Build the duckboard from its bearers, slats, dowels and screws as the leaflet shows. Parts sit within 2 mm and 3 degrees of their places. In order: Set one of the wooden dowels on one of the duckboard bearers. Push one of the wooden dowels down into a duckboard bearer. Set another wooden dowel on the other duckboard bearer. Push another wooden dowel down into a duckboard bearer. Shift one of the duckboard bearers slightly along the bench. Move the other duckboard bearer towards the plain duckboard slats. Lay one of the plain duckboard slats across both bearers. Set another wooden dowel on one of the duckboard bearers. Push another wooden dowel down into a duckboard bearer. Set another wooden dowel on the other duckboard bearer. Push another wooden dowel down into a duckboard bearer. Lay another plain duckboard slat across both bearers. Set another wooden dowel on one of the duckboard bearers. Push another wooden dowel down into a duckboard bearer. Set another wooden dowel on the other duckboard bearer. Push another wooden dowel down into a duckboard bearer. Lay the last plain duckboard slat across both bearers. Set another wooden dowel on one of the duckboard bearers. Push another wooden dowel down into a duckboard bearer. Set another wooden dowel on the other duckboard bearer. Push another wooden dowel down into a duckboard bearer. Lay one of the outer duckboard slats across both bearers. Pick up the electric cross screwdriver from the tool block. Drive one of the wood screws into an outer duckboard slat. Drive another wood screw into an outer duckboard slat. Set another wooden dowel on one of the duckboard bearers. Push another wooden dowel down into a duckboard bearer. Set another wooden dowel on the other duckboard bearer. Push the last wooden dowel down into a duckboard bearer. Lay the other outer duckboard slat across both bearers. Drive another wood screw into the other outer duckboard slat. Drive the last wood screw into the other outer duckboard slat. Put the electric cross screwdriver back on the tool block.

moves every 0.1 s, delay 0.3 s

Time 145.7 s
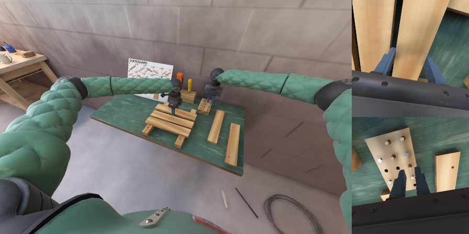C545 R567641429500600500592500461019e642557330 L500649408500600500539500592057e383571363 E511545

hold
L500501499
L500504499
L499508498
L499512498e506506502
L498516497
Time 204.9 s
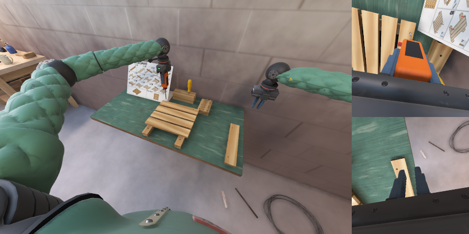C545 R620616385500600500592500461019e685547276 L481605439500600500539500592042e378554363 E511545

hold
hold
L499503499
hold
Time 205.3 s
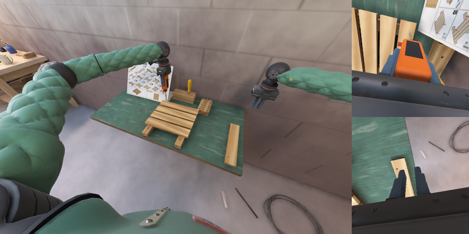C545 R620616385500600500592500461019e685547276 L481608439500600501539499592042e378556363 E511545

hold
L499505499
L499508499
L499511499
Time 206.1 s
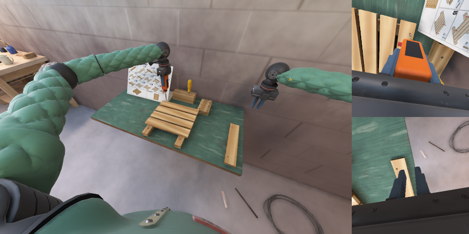C545 R620616386500600500592500461019e684547278 L481608440500600501539499592042e379556364 E511545

hold
hold
hold
hold
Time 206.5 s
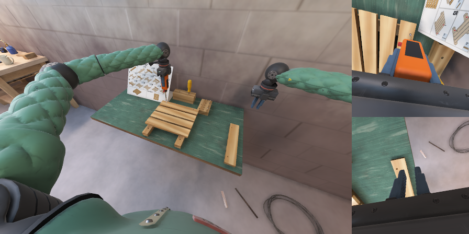C545 R620616386500600500592500461019e684547278 L481609440500600500539500592042e379557365 E511545

L499515498
L499515498
hold
L499515499
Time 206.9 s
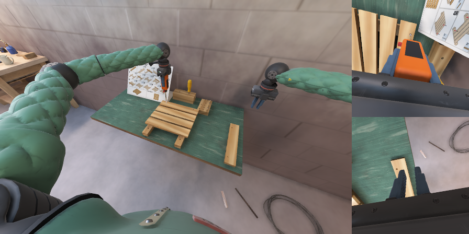C545 R620616386500600500592500461019e684547278 L481609440500600500538500592042e379557365 E511545

hold
L500515499
hold
L499515498
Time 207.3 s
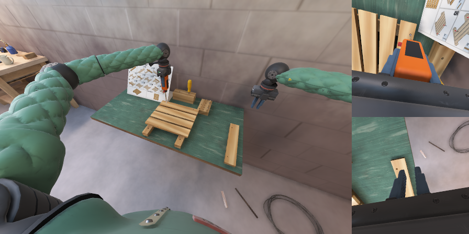C545 R620616386500600500592500461019e684547278 L481609440500600500538500592042e379557365 E511545

L499515498
hold
L499515499
hold
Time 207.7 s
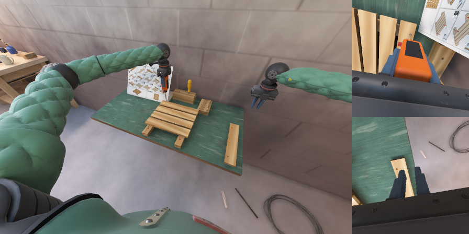C545 R620616386500600500592500461019e684547278 L481610440500600500538500592042e379557365 E511545

L500515499
L500515498
hold
L499515499
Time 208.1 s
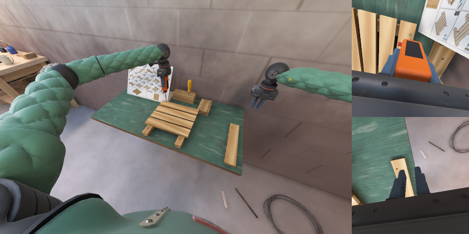C545 R620616386500600500592500461019e684547278 L481610440500600500538500592042e379557365 E511545

L499515499
hold
hold
L499515498
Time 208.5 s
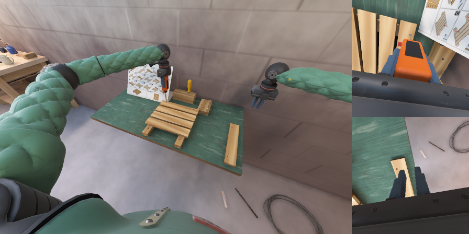C545 R620616386500600500592500461019e684547278 L481610440500600500538500593042e379558365 E511545

hold
L499515498
L499515499
hold
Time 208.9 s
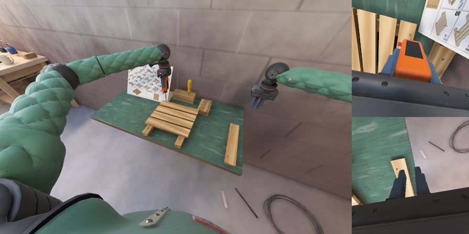C545 R620616386500600500592500461019e684547278 L481611440500600500538500593042e379558365 E511545

L500515499
hold
L499515498
L499515498
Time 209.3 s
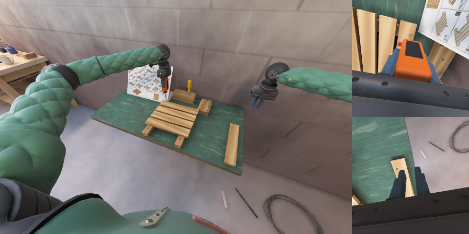C545 R620616386500600500592500461019e684547278 L481611440500600500538500593042e379558365 E511545

hold
hold
L499515499
hold
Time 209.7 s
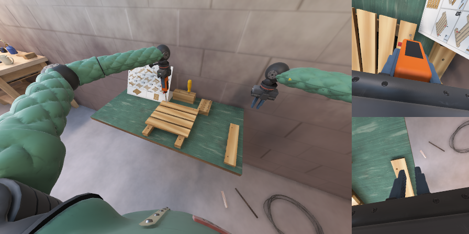C545 R620616386500600500592500461019e684547278 L481611440500600500538500593042e379558365 E511545

L499515498
L500515498
hold
L499515499
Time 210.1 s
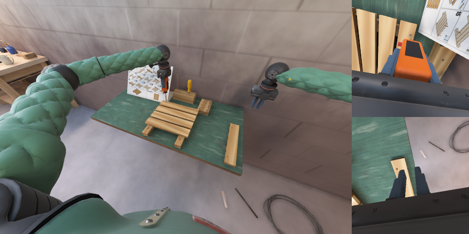C545 R620616386500600500592500461019e684547278 L481612440500600500538500593042e379558365 E511545

L499515499
hold
hold
hold
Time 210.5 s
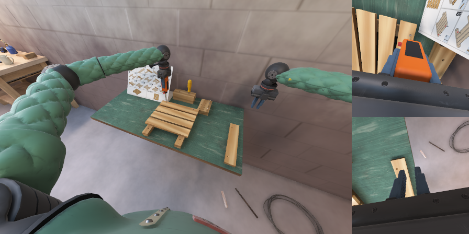C545 R620616386500600500592500461019e684547278 L481612440500600500537500593042e379558365 E511545

hold
hold
L499514498
L499515498
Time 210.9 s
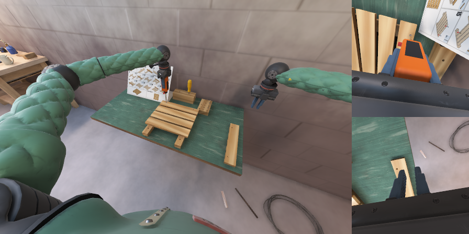C545 R620616386500600500592500461019e684547278 L481612440500600500538500593042e379559365 E511545

hold
hold
L500515499
hold
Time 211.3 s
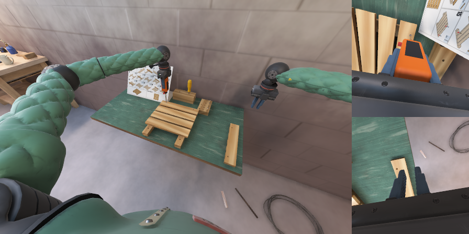C545 R620616386500600500592500461019e684547278 L481613440500600500537500593042e379559365 E511545

L499515498
L499515498
hold
L499515499
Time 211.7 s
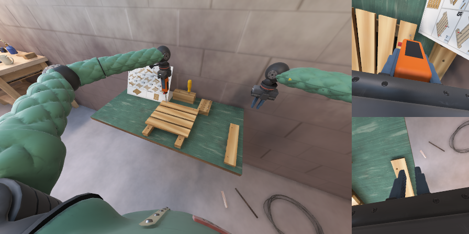C545 R620616386500600500592500461019e684547278 L481613440500600500537500593042e379559365 E511545

L499515499
hold
L500515498
L500516498
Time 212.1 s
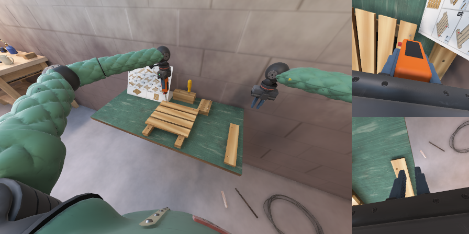C545 R620616386500600500592500461019e684547278 L481613440500600500537500593042e379559365 E511545

hold
hold
hold
hold
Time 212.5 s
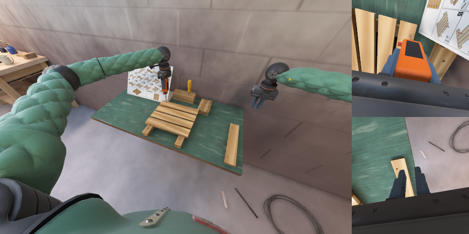C545 R620616386500600500592500461019e684547278 L481613440500600500537500593042e379559365 E511545

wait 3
R495500504 L499512498
R489503510 L499507498
R480507520 L499498499
R473510529e479504540 L499487499
R466512535e473504548 L499477499501504499500
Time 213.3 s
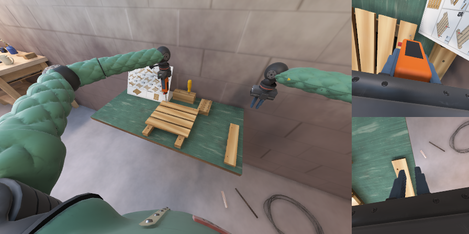C545 R618617388500600500592500461019e683547281 L481613440500600500537500593042e379559365 E511545

R464512537e469505550 L499469500501507499500
R462513538 L499472500500512500500
R462514539 L499479501500517500500
R463515540 L500484503500519500500
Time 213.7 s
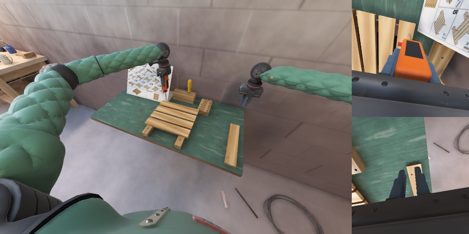C545 R605623401500600499592499461019e674548295 L481607439501600500543499590042e378556362 E511545

R462516542 L500484505500519500500e512494506
R463515541 L500486505500519500500e512495506
R463515540 L500487503501519500500e510496505
R464516539 L500494501501514500500
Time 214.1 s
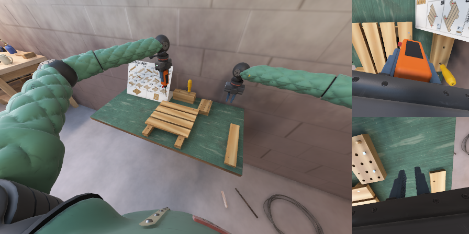C545 R590630419500600499592499461019e659552314 L481600441501600500565500576042e380553363 E511545

R463514540 L500497501501508500500
R465514537 L501500500500504500500
R471513531501500501500
R481512521
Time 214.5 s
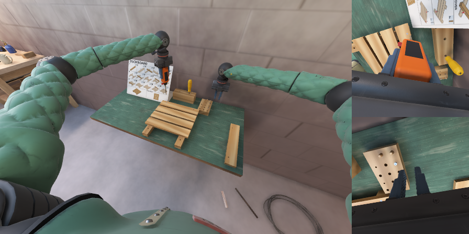C545 R572637438500600499592499461019e641557330 L481597442501600500580499561042e381551363 E511545

R492511510
R499506502
R501501499
hold
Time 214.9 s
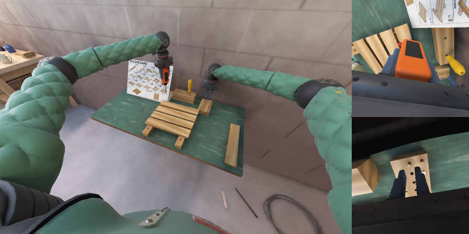C545 R565643445500600499592500461019e630561337 L482598442501600500580499560042e381551363 E511545

hold
L500498499
hold
R502499498
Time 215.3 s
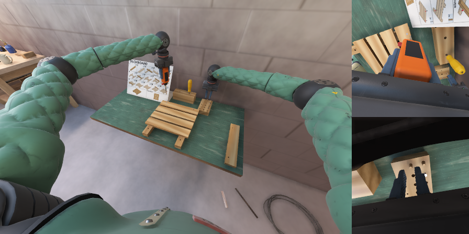C545 R565643446500600500592500461019e629562337 L482597442501600500580499560042e381551364 E511545

R503498498 L503497498
R503498498
hold
hold
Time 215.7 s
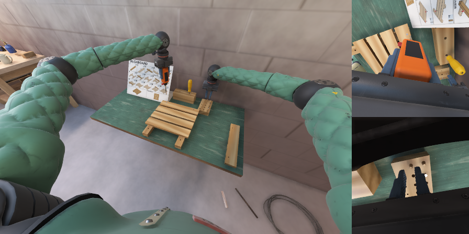C545 R566643445500600500592500461019e630562337 L482598442501600500580499560042e381551363 E511545

hold
R500506499
R500514499500500499500
R500518499
R500516499
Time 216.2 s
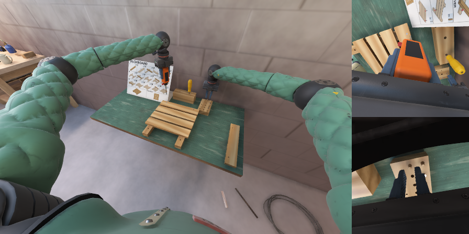C545 R566645445500600500592500461019e630562337 L482598442501600500580499560042e381551364 E511545

R500510498
hold
hold
R501498499500500500481
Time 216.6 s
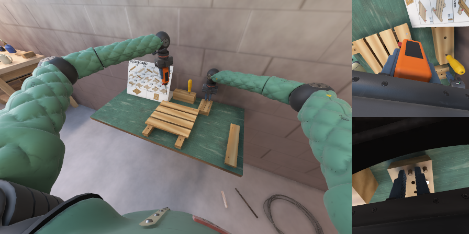C545 R566651445501600500592499461019e628566337 L482598442501600500580499560042e381551363 E511545

hold
hold
hold
hold
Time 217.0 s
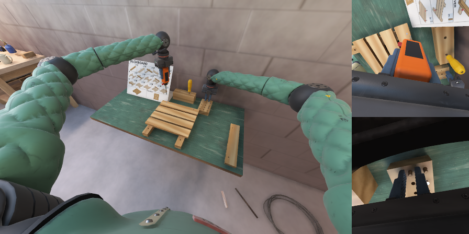C545 R566651446501600500592499461007e628566338 L482598442501600500580499560042e381551364 E511545

hold
R501498498
R501492498
R501485499
R500477499
R499474497e492491506
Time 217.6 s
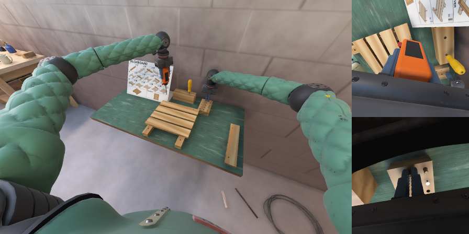C545 R566650445501600500592499461006e628565337 L482598442501600500580499560042e381551364 E511545

R494473489
R488475479
R481487465
R475494456
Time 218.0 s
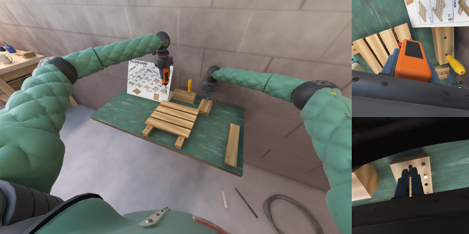C545 R565641445501600500592499461006e630559337 L482598442501600500580499560042e381551363 E511545

R471500452
R471501451
R471502451
R470502449
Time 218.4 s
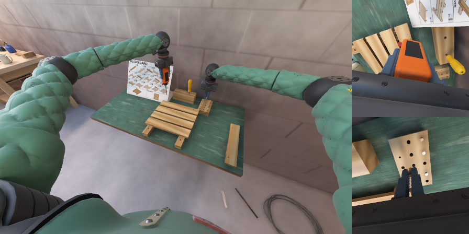C545 R555637428501600500592499461006e637557333 L482597442501600500580499560042e381551364 E511545

R471501451e501503499
R470501451e497503502
R470500450e497504502
R471501451e495508503
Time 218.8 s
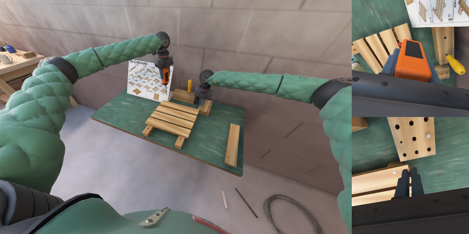C545 R544638410501600500592499461006e640557331 L482598442501600500580499560042e381551364 E511545

R471501450e494506504
R470501450
R471501451
R471500451
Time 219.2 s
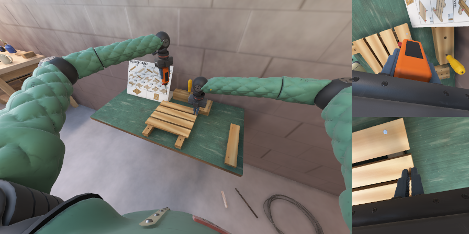C545 R531639390501600500592499461006e640557331 L482598442501600500580499560042e382552364 E511545

R471501451
R471501451
R474503456e484507510
R479507463
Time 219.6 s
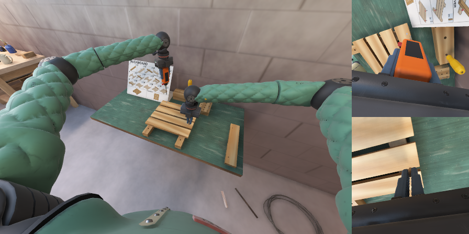C545 R517640367501600500592499461006e636559334 L482598442501600500580499560042e382551364 E511545

R487510478
R495512489
R500507497
hold
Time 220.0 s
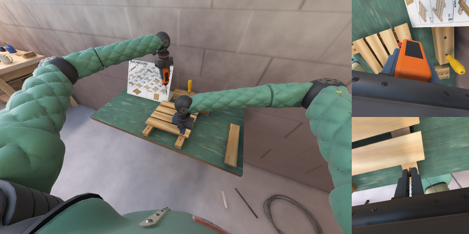C545 R509642353501600500592499462006e630562338 L482598442501600500580499560042e382552364 E511545

hold
hold
hold
hold
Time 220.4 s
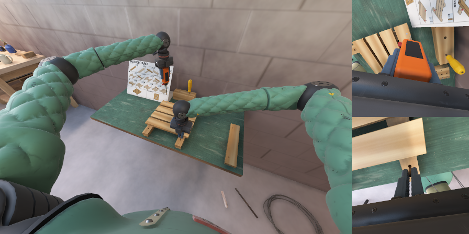C545 R508645352500600500592499461006e630563337 L482598442501600500580499560042e382551364 E511545

R500504499
R499508498
R499511498
R500510498
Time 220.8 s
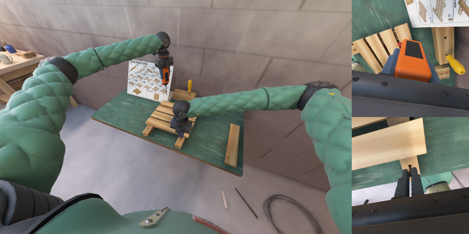C545 R508646352501600500592499461006e630563338 L482598442501600500580499560042e382551364 E511545

R500509499
R500508499
hold
hold
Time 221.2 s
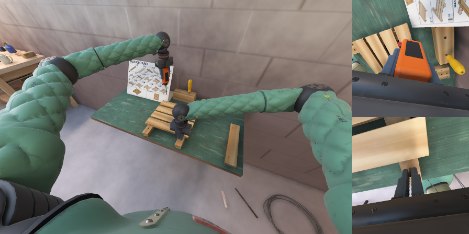C545 R508650352501600500592499461006e629566338 L482598442501600500580499560042e382552364 E511545

R500504499
hold
R500503499
R500501499
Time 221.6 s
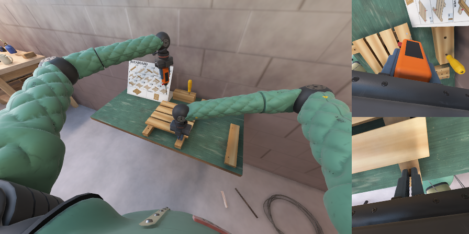C545 R508651352501600500592499461006e629567338 L482598443501600500580499560042e382552365 E511545

R500499499500500500510
R500499499501500500509
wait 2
R501497498
R501494498
